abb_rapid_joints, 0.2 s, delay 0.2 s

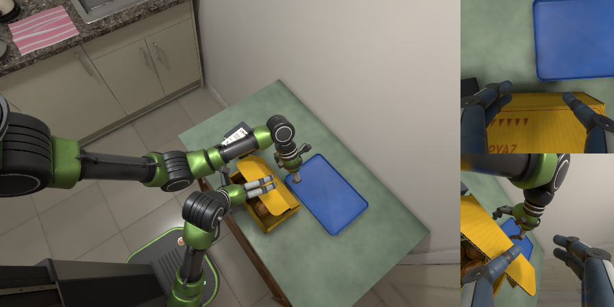R joints -40 2 134 -14 -100 52, 522 -13 1147, 95 -11 -30, 23 -40 89, 50, tips 0 -34 145, 12 33 146, -12 33 146. L joints -13 34 72 38 -90 99, 678 12 975, 17 -2 -99, -10 -99 0, 79, tips 0 49 146, 12 -48 147, -12 -48 147. Torso joints 688. Base. Camera 308 -145 1830, 24 35 -90, 84 -55 1
T_ROB_R: MoveAbsJ [-40.0,2.1,133.7,-14.2,-100.5,52.5], vmax, fine, tool0;
T_ROB_R: g_MoveTo 49.8;
T_ROB_R: Set_thumb [0.0,-34.1,145.4];
T_ROB_R: Set_index [11.5,33.1,146.2];
T_ROB_R: Set_middle [-11.5,32.5,146.5];
T_ROB_L: MoveAbsJ [-13.4,33.9,71.8,38.3,-89.8,99.1], vmax, fine, tool0;
T_ROB_L: g_MoveTo 79.4;
T_ROB_L: Set_thumb [0.0,48.8,145.9];
T_ROB_L: Set_index [11.5,-47.6,146.7];
T_ROB_L: Set_middle [-11.5,-47.7,146.7];
Set_torso [688.2];
Set_base [0.0,0.0,0.0];

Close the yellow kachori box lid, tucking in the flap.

T_ROB_R: MoveAbsJ [-40.7,-1.7,132.9,-13.8,-96.7,54.0], vmax, fine, tool0;
T_ROB_R: g_MoveTo 50.1;
T_ROB_R: Set_thumb [0.0,-33.3,145.5];
T_ROB_R: Set_index [11.5,33.0,146.3];
T_ROB_R: Set_middle [-11.5,33.4,147.1];
T_ROB_L: MoveAbsJ [-13.5,31.7,71.2,38.3,-87.5,97.5], vmax, fine, tool0;
T_ROB_L: g_MoveTo 79.8;
T_ROB_L: Set_thumb [0.0,49.1,145.9];
T_ROB_L: Set_index [11.5,-48.5,146.3];
T_ROB_L: Set_middle [-11.5,-47.4,146.6];
Set_base [-0.1,0.0,0.0];
